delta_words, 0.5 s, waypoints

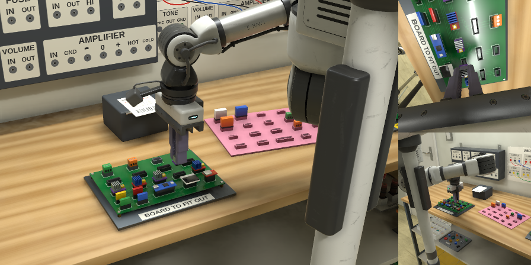R -32 560 961, -1 100 0, -48 0 88, 13. Base. Camera 628, 1 47 88, 100 -2 0

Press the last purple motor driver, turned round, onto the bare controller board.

R left 1 down 7 tipaway 0 close 13 B500500500
